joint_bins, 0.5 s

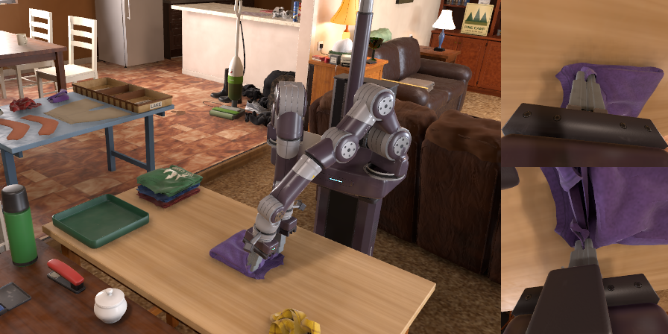R joints -33 52 16 119 7 -7 30, 302 -35 834, 0 -1 -100, -6 -100 1, 4. L joints -25 33 92 10 19 40 -173, 437 -40 835, 1 -24 -97, -7 -97 23, 4. Torso joints 783. Base. Camera 1456 655 1711, -75 -53 -40, -59 80 5

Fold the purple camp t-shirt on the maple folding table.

127 131 125 129 123 126 134 13 128 129 131 122 129 130 127 0 128 128 128 128
